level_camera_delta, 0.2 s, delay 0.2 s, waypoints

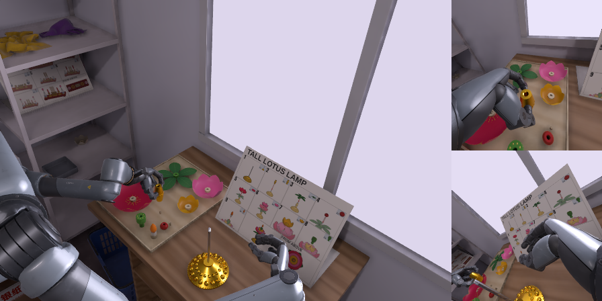R 131 848 686, -69 24 68, 70 0 71, 12, tips 17 32 123, 25 61 124, 6 61 124, -13 40 67. L -194 915 953, 48 87 -9, -8 -6 -99, 13, tips 17 -25 108, 26 -66 109, 6 -44 63, -14 -42 56. Base. Camera 1034, 3 60 80, 100 -5 0

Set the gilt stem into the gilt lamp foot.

R500499499500499499500t500500500i500500500m500500500r500500500 L530430450500513500487t501494498i499507497m500500500r500500500 B500500500
